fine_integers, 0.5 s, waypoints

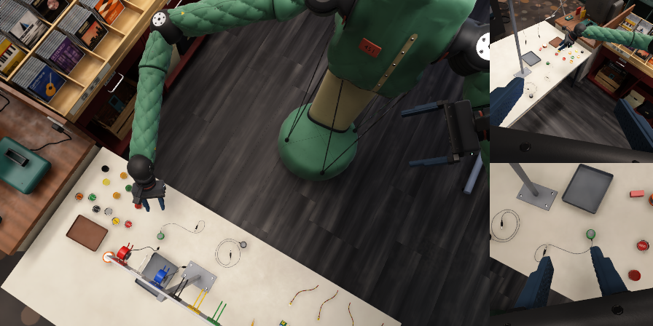R 887 -511 1019, 46 29 -84, 52 -85 0, 46. L 498 101 1574, 38 -75 -53, -89 -46 1, 110. Camera 889 -132 2290, -23 -11 -97, -43 90 0
88710,-51139,101948,-27618,-7784,-8190,4613,49838,10082,157354,20346,-12362,11156,11000

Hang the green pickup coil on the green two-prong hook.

95646,-53673,82903,-26110,-10813,-7707,4613,49883,10089,157326,20329,-12359,11174,11000
